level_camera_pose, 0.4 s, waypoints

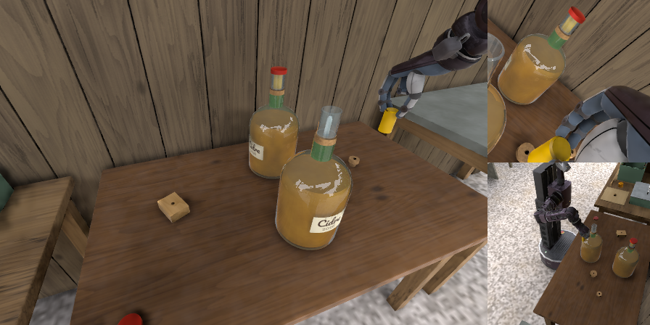R 298 193 435, 0 100 0, -30 0 95, 20, tips 13 22 104, 20 55 105, 5 54 105, -8 34 51, -18 33 46. Base. Head -13 37. Camera 1245, 0 60 80, 100 0 0
R575548359500600500470500595020t500500500i500500500m500500500r500500500l500500500 B500500500 E500500

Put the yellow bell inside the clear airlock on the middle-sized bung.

R545525356500600500454500589005t501505499i499496499m500498499
